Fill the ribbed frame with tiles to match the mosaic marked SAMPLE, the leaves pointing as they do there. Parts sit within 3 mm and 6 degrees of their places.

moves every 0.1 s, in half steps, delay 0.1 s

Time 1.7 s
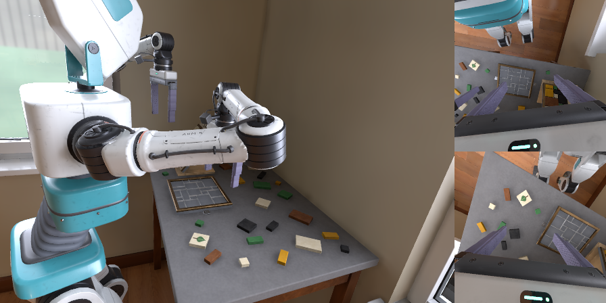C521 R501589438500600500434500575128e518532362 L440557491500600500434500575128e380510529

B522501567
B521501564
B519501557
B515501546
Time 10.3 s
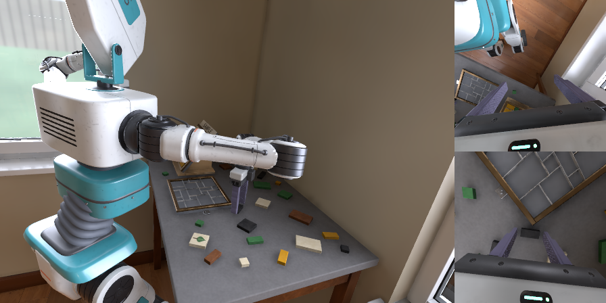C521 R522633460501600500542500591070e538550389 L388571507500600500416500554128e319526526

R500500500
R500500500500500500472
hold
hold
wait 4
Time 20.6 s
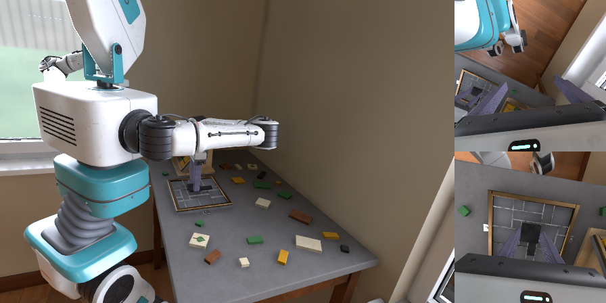C521 R476626481500600500464500593051e531548432 L388570507500600500416500554128e319526525

hold
R500506500
R501516498
R501520498
R500518500
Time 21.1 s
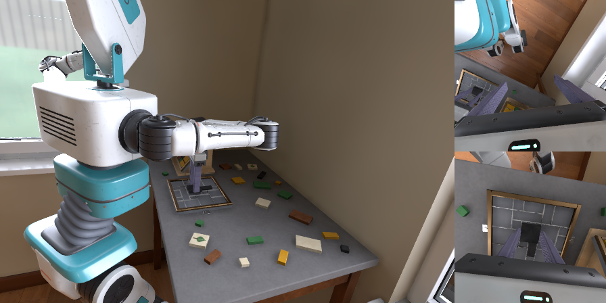C521 R476628481500600500464500593051e531549432 L388571507500600500416500554128e319526525

R500512500
hold
hold
R500500500500502500510
R500500500500502500509
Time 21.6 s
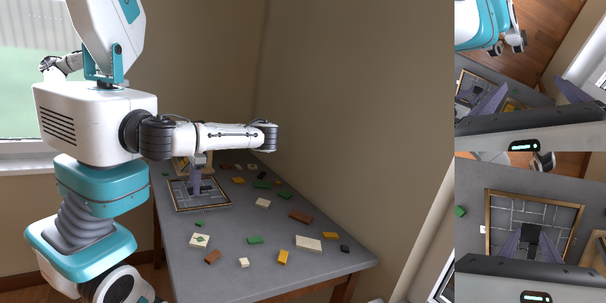C521 R476630481500600500464500593051e531551432 L388571507500600500416500554128e319526525

hold
hold
hold
hold
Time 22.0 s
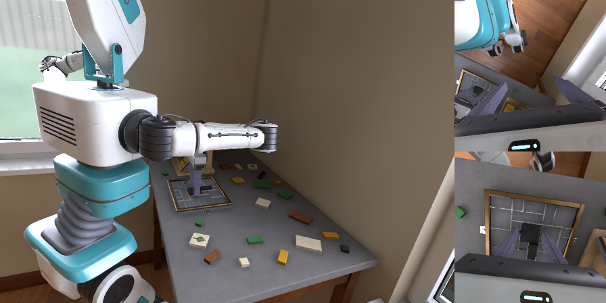C521 R476630481500600500465500594060e531551432 L388571507500600500416500554128e319526525

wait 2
R504482499
R512466497500502500510
R527470492500508500500
R549482488500512500500
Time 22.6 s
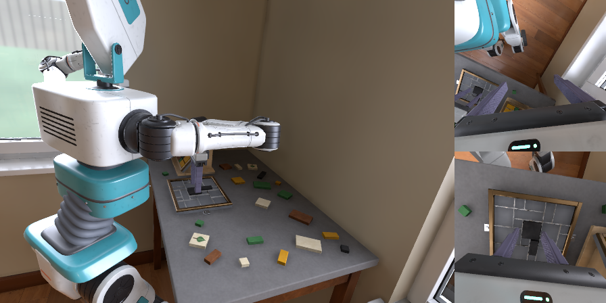C521 R478626480500600500466500594061e532549430 L388571507500600500416500554128e319526525

R582492480500520500500
R609498473500528500500
R618500468500532500500
R618502468498532501500e512494413 Le500502500
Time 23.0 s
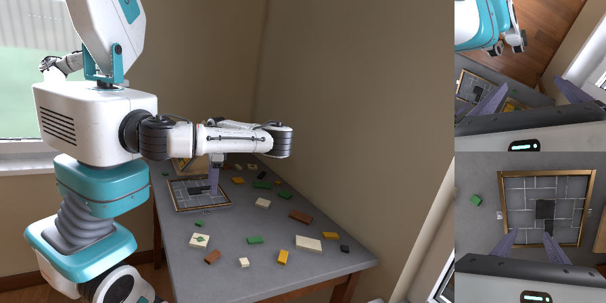C521 R498624476500600500483500599070e537548415 L388571507500600500416500554128e319526525

R618502470498532499500e507494425
R621498471499532498500e503496430
R620500469499530498500
R620500469499530498500
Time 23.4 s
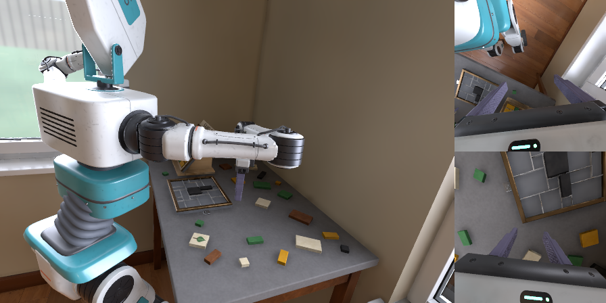C521 R524624469499600500508500600070e539547397 L388570507500600500416500554128e319526525

R618500470499532498500
R618500470499532498500
R618500470499530498500
R618500470499530498500
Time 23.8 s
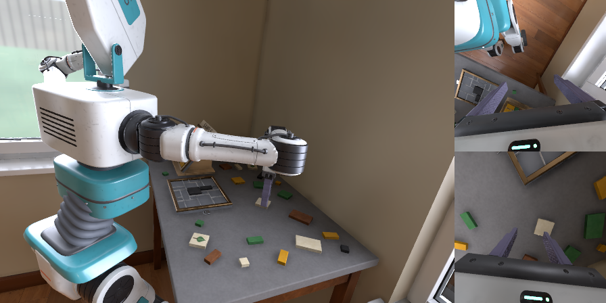C521 R547624463499600500529500596070e538548389 L388570507500600500416500554128e319526525

R618500470499532498500
R614502471499530498500e503498518
R589508478501524498500e504500522
R561514487501516498500e501504516
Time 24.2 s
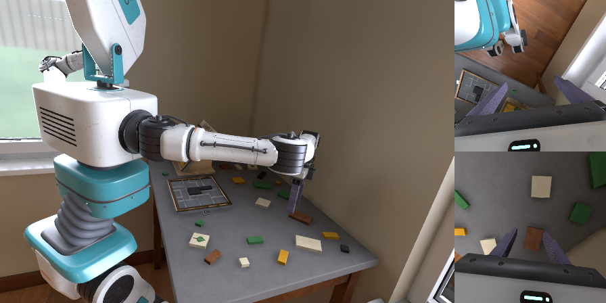C521 R576625455499600500553501585070e539548390 L388570507500600500416500554128e319526525

R532516495499508498500e503502516
R512514499e501500510
Re501500502
hold
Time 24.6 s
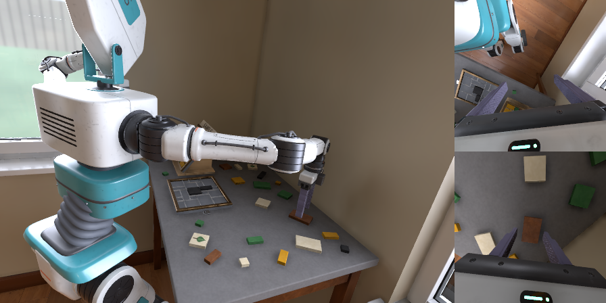C521 R582628453499600500557501582070e539549394 L388570507500600500416500554128e319526525

hold
R501514504
R502528506
R501528504
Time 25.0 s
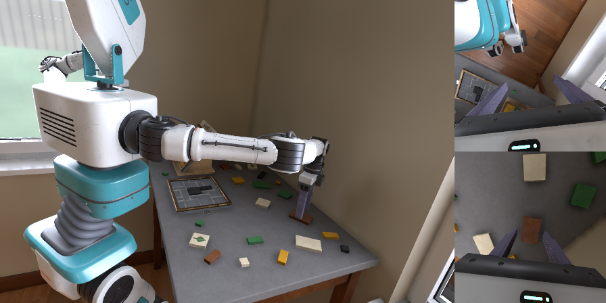C521 R582630454500600500557500582070e539549394 L388570507500600500416500554128e319526525

R501518502
R500510500
R500504500
hold
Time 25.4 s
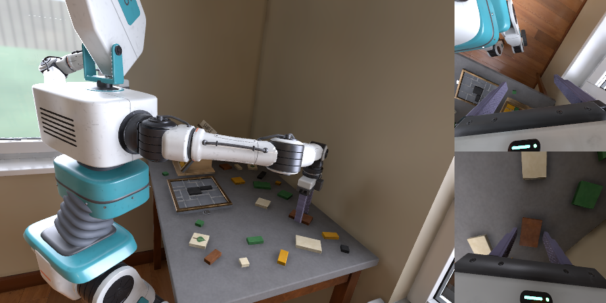C521 R583633454500600500557500582070e539551395 L388570507500600500416500554128e319526525

R500500500499498498472
R500500500
R500500500500500500500
hold
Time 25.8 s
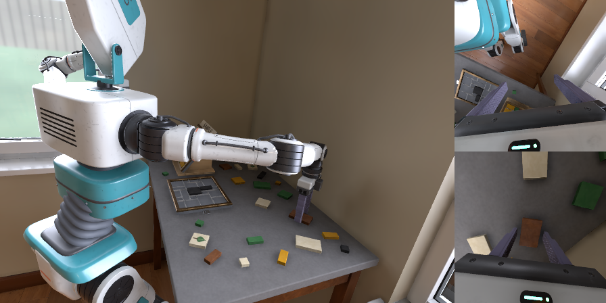C521 R582633454500600500556500583070e539551395 L388571507500600500416500554128e319526525

hold
hold
hold
hold
R496482501500502500490
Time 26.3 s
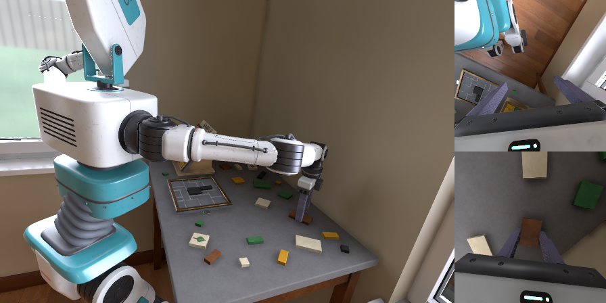C521 R583633454500600500557500582051e539551395 L388571507500600500416500554128e319526525

R488464503
R472458504500504500500
R450462506500510500500
R418470511500516500500
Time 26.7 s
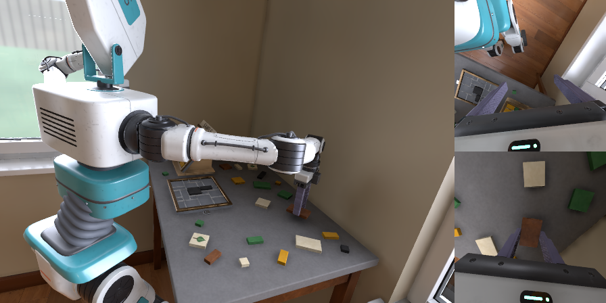C521 R579628455500600500558500581051e539549393 L388571507500600500416500554128e319526525

R392476515501520502500
R380486516501522502500
R380496516501522502500
R380502516501522502500
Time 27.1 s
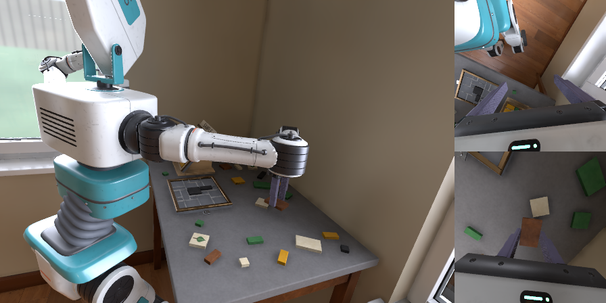C521 R554622458501600500571499571051e538547386 L388570507500600500416500554128e319526525

R378502517501522502500
R378500519501522502500e502494520
R378500517499522502500
R378500517499522502500
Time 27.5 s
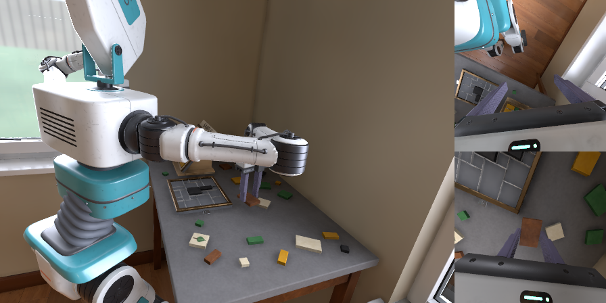C521 R528622462501600500582499558051e538547387 L388570507500600500416500554128e319526525

R378500517501522502500
R378500517501524502500
R384502517501522502500e498498578
R408508514501516502500e495500568
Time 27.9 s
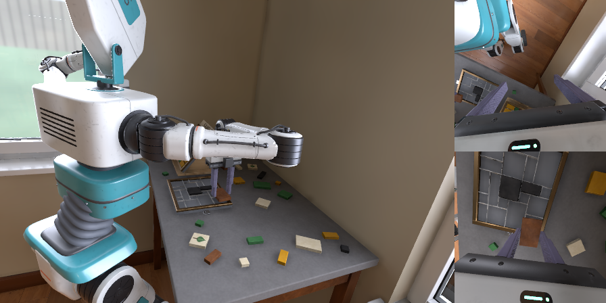C521 R501623465501600500590499543051e539547400 L388570507500600500416500554128e319526525

R438516508501512502500e495506547
R468516503501508502500e497508524
R488510503e500506506
Re502502499
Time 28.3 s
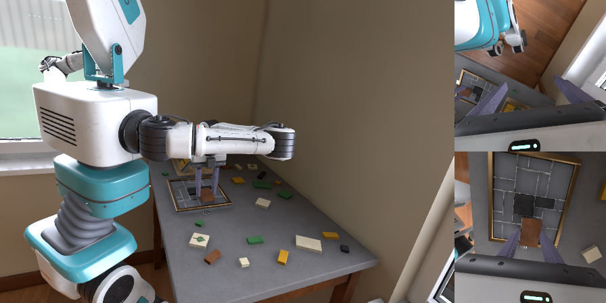C521 R489626467501600500593499536051e538548411 L388571507500600500416500554128e319526525

R500502500
R502502499
R500502500
hold
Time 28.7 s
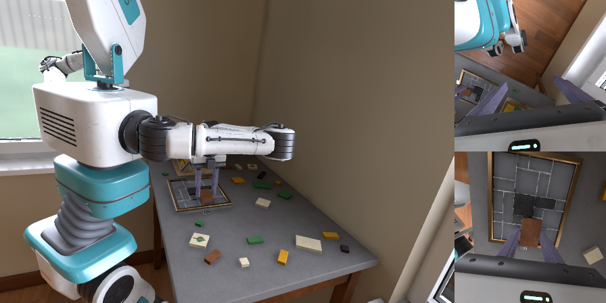C521 R489626467500600500593500536051e538548412 L388570507500600500416500554128e319526525

R500500500
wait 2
R500506500
R500514500
R500520500
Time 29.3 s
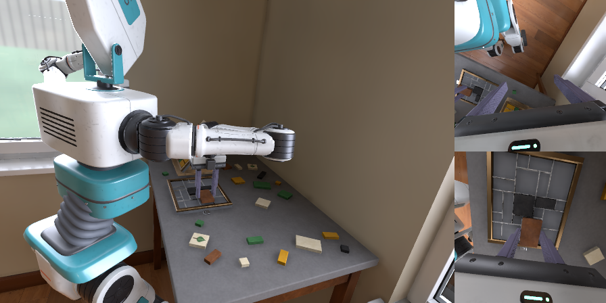C521 R489628467500600500593500536051e538549412 L388571507500600500416500554128e319526525

R499520498
R500512500
hold
hold
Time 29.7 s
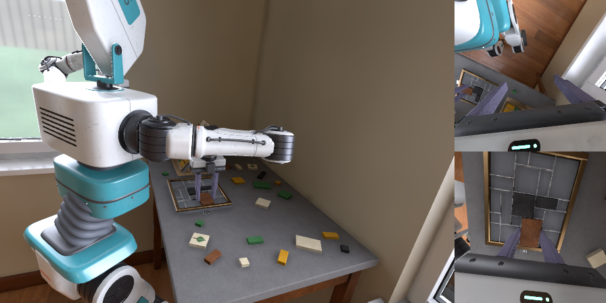C521 R489630467500600500593500536051e538550412 L388570507500600500416500554128e319526525

R500502500500500500510
R500500500500500500509
hold
hold
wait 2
